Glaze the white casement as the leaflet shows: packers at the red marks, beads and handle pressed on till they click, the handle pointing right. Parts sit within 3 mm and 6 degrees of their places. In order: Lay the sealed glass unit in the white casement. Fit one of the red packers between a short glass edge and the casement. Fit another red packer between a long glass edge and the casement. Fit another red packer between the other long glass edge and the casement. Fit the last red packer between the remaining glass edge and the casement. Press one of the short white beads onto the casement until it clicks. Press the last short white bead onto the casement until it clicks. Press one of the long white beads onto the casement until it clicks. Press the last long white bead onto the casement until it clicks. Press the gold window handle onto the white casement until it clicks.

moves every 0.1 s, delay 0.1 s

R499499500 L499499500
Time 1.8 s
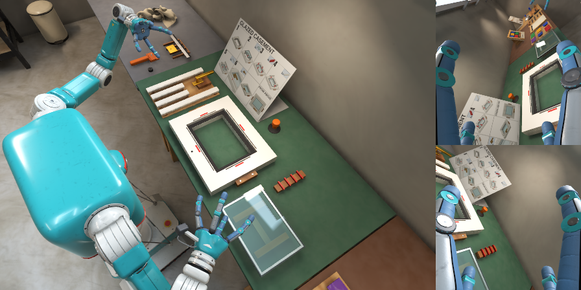C558 R501664302539508592592492462126t500427623i572500623m500572623r428500623e467729237 L435656465569508428428501431126t500573623i573500623m500427623r427500623e361702468

R499497499 L499497499
R499492499e501494502 L499491499e497492501
R499485499e501488503 L499484499e496483501
R499479499e501482503 L499478499e496477500
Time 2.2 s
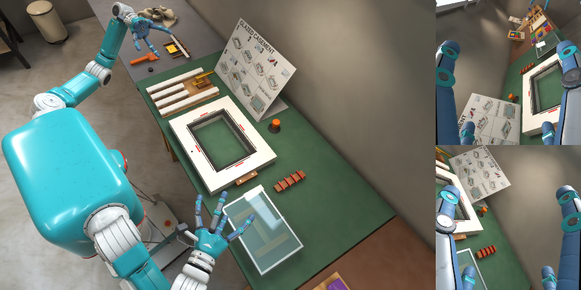C558 R501661301539508592592492462126t500427623i572500623m500572623r428500623e468726237 L435652465569508428428501431126t500573623i573500623m500427623r427500623e360699469

R499474500e502477501 L499475500e497474500
R500471500e504474499 L500472500e497472501
R500475500e502477500 L500475500e498475500
R500477499e501479501 L499476499e498477500
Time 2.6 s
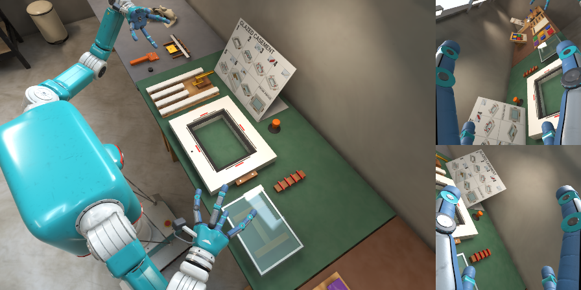C558 R501650301539508592592492462126t500427623i572500623m500572623r428500623e469715237 L435641465569508428428501431126t500573623i573500623m500427623r427500623e359687469

R499478499e500480501 L499477499e498478500
R499478500e500480501 L500478500e498478500
R500479500e499481501 L500479500e498479499
R500479500e498481501 L499479500e498479499
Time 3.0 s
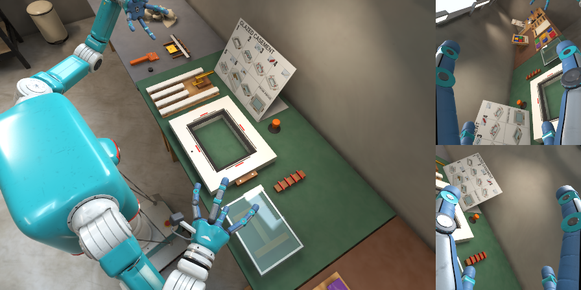C558 R501641302539508592592492462126t500427623i572500623m500572623r428500623e470706238 L435632465569508428428501431126t500573623i573500623m500427623r427500623e359677469

R499477499e499479501 L499478500e498478500
R499477499e500479501 L500477499e498477500
R500478500e499480501 L500478499e498478500
R500480500e498481501 L500479500e498479500
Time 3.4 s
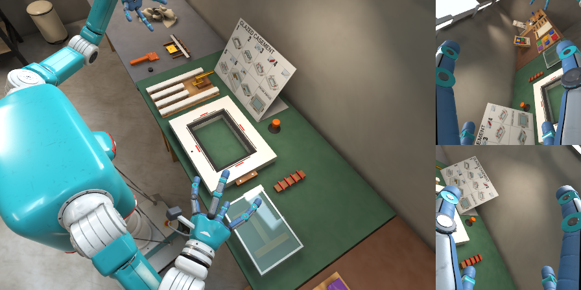C558 R501631302539508592592492462126t500427623i572500623m500572623r428500623e470697238 L435623465569508428428501431126t500573623i573500623m500427623r427500623e358667469

R499483500e496485502 L499483500e497482499
R499489500e496491503 L499489500e497488499
hold
hold
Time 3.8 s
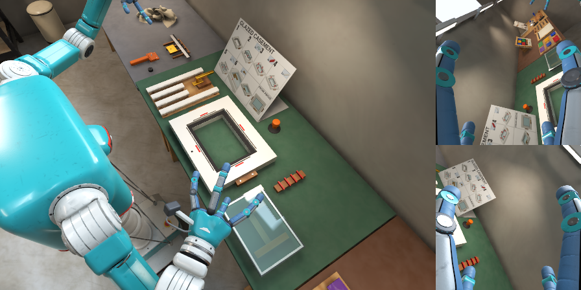C558 R501627302539508592592492462126t500427623i572500623m500572623r428500623e468692239 L435619465569508428428501431126t500573623i573500623m500427623r427500623e357662468

hold
hold
hold
B500500498
B500500489
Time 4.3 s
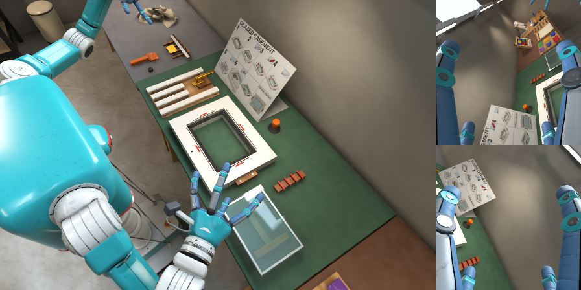C558 R501627302539508592592492462126t500427623i572500623m500572623r428500623e468692239 L435619465569508428428501431126t500573623i573500623m500427623r427500623e357662468

B500500472
R499499498 L500499498 B500500455
R499499497 B500498443
L502499499 B500497435
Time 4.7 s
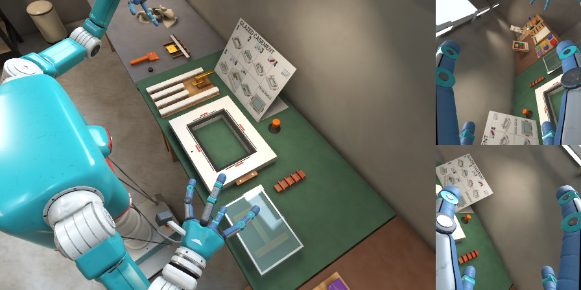C558 R497627291547508588588492454126t500427623i572500623m500572623r428500623e456693230 L446619460562508422422501438126t500573623i573500623m500427623r427500623e371662471

B500496431
B500494434
B500492443
B500491454
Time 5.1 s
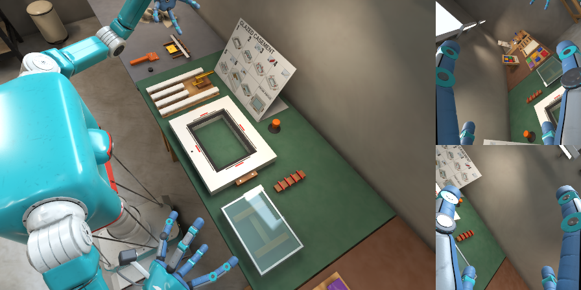C558 R486627271563508578578492438126t500427623i572500623m500572623r428500623e435693219 L468618446546508412411501454126t500573623i573500623m500427623r427500623e396662471

B500489469
B501488486
R500498501 L498499502 B508487497
R499498501 L497498501 B522487501
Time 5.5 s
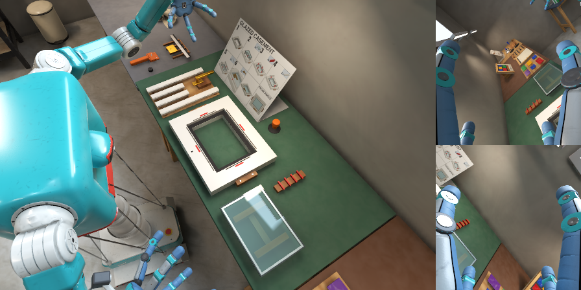C558 R481627264569508572573492432126t500427623i572500623m500572623r428500623e427692216 L477619440539508408408501461126t500573623i573500623m500427623r427500623e408662471

B537487513
B549489522
B556490523
B558491523
